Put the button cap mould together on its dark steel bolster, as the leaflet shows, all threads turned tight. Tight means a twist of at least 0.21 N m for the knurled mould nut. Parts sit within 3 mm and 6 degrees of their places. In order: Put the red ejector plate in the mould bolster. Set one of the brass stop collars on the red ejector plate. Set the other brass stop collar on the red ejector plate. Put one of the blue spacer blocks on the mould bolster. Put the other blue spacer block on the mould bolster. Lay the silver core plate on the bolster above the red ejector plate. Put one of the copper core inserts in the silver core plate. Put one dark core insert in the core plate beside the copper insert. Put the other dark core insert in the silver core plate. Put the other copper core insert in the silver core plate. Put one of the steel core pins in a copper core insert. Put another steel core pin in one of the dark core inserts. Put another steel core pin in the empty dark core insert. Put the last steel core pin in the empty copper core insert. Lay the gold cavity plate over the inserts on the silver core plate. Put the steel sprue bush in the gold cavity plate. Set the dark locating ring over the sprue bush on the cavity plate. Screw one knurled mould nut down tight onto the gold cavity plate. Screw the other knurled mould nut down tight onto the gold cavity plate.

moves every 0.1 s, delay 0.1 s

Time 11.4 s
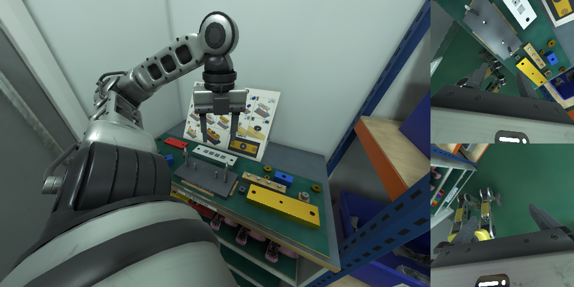C535 R573553185500600500553500415110e573531120 L501554329501600499600499509062e437531341 E558535

hold
hold
hold
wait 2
L499507509500508500500
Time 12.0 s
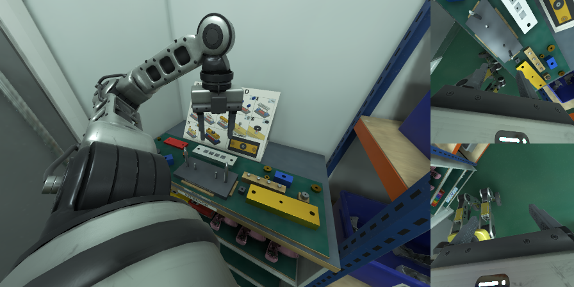C535 R573553185500600500553500415110e573531120 L500554331500600500600500510062e437532341 E558535

L497515519500516500500
L495525530500524500500
L493532536500530500500
L486531535500531500500
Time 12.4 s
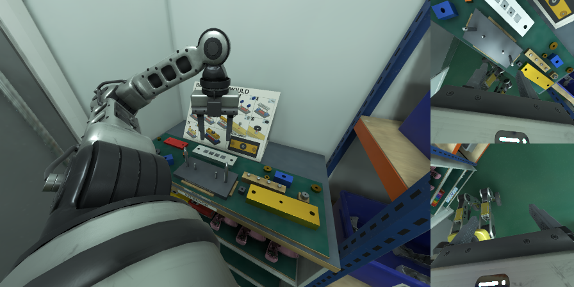C535 R573553185500600500553500415110e573531120 L499560338500600500599500488062e434536340 E558535

L479526532501530500500
L471523534501534500500
L464522539500539500500e478511481
L460523541500541500500e478499481
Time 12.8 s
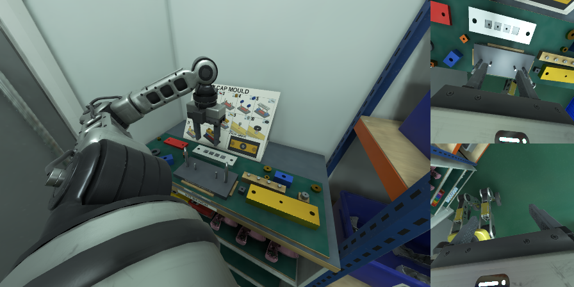C535 R573553185500600500553500415110e573531120 L491572353500600500583500444062e427545334 E558535

L460523541501542500500e480490483
L460523542501543500500e485490487
L459524543501543500500e492497492
L459524543501543500500
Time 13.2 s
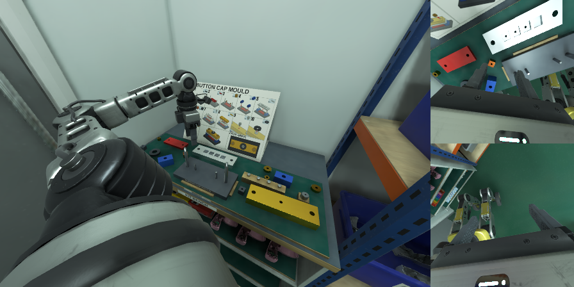C535 R573553185500600500553500415110e573531120 L474582371500600499535499406062e419542327 E558535

L460523543501544500500
L461522541501542500500
L468517534501534500500
L478511524501524500500
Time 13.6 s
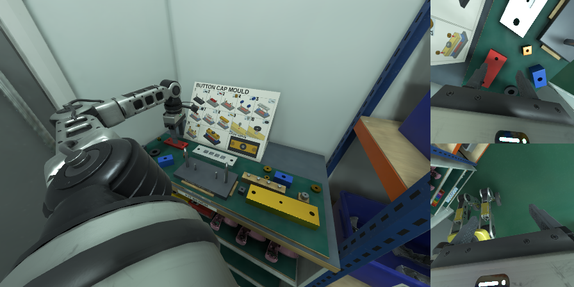C535 R573553185500600500553500415110e573531120 L456592389500600499474499404062e419542328 E558535

L490505512501513500500
L498501504
L501500501
hold
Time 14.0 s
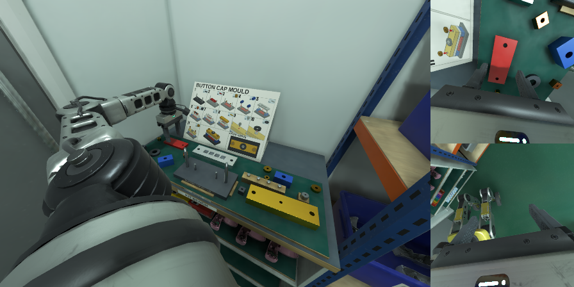C535 R573553185500600500553500415110e573531120 L450595395500600500453500412062e421541329 E558535

hold
hold
L502509501
L503518502500501500500e503502503
L502521502e503504502
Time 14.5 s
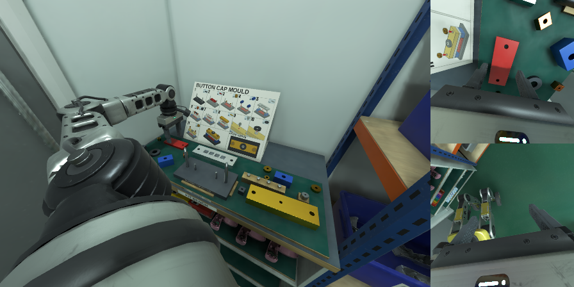C535 R573553185500600500553500415110e573531120 L451598396500600500453500412062e421540330 E558535

L501517501
L500511500
L499507499
L500504500
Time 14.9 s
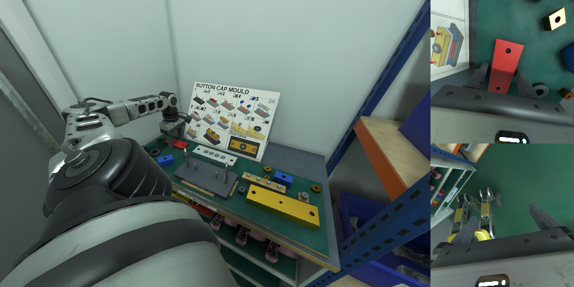C535 R573553185500600500553500415110e573531120 L451605396500600500452500412062e422541330 E558535

hold
L500500500
L500500500500500500460
L500500500500500500460
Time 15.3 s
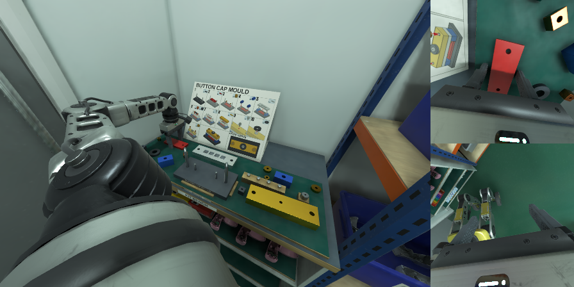C535 R573553185500600500553500415110e573531120 L451605396500600500452500412062e422541330 E558535

L500500500500500500460
L500500500500500500490
L500500500500500500490
L500500500500500500490
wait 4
L500488500
L500474499
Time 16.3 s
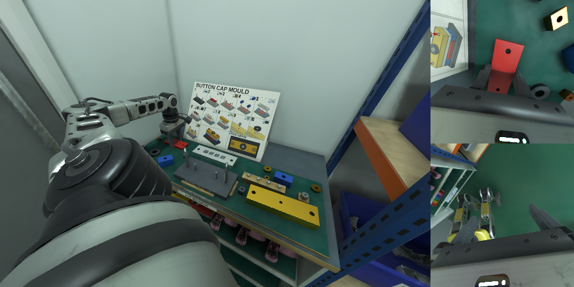C535 R573553185500600500553500415110e573531120 L451605396500600500452500412047e422541330 E558535

L502457497
L505445493
L514443482
L523451470
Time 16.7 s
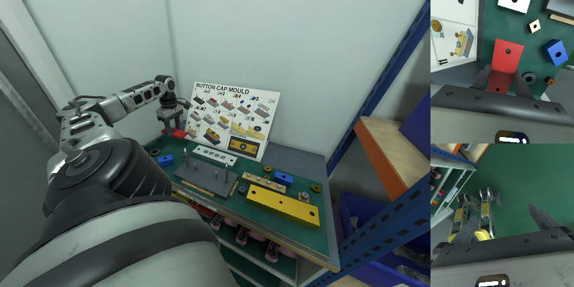C535 R573553185500600500553500415110e573531120 L453585394500600500452500412047e421541329 E558535

L531468458
L536484451e489492490
L538494447e489487490
L539498446e493487494
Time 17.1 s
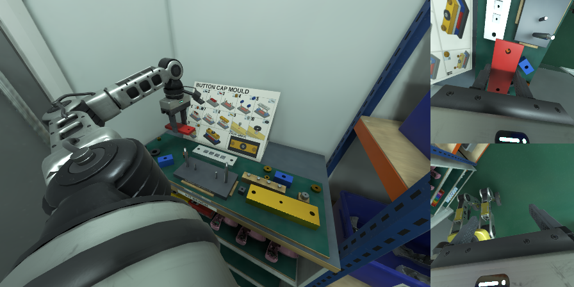C535 R573553185500600500553500415110e573530120 L466573375500600501452501412047e418539326 E558535

L540500446
L539501446
L537501449
L533502455
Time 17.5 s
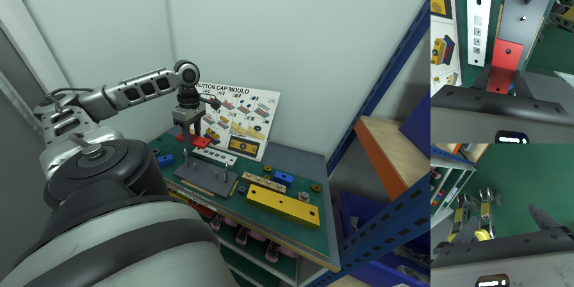C535 R573553185500600500553500415110e573531120 L482573353500600501452500412047e417535326 E558535

L523508469
L512516484
L504529494
L501538498e496501497
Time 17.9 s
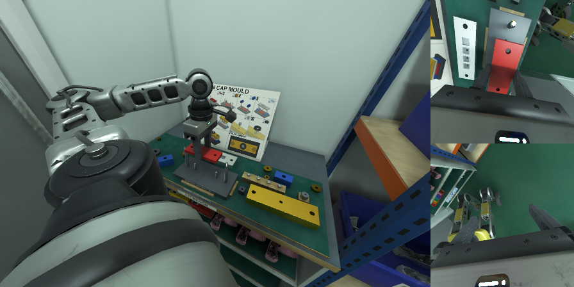C535 R573553185500600500553500415110e573531120 L490578342500600500452500412047e420534329 E558535

L500532499
L500520499
L500509500
L500503500
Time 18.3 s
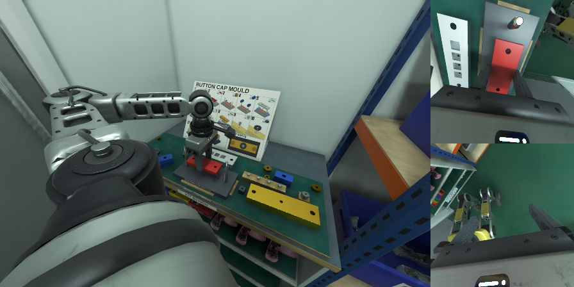C535 R573553185500600500553500415110e573530120 L490590341500600500452500412047e419534328 E558535

hold
hold
L502500500500499500500
L503501501
hold
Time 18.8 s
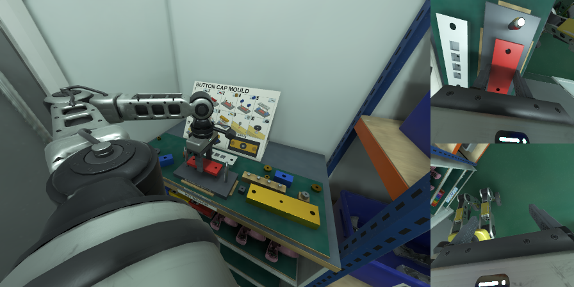C535 R573553185500600500553500415110e573530120 L491590342500600500453500412047e419534328 E558535

L500501500
L500503499
L500504500
L500505500
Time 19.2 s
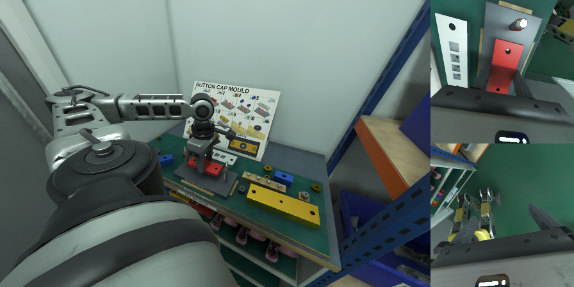C535 R573553185500600500553500415110e573530120 L491591342500600500453500412047e420534329 E558535

L500507500
L500514500
L500519500
L500515500
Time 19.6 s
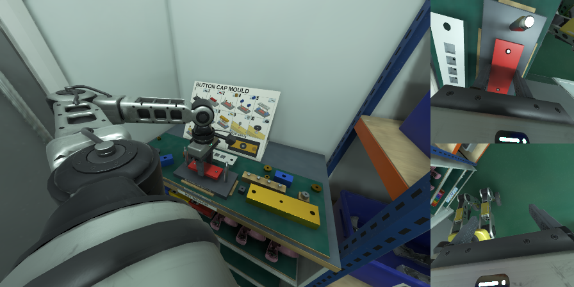C535 R573553185500600500553500415110e573530120 L491596342500600500453500412047e420533329 E558535

L500508500
hold
hold
L500500500500500500510
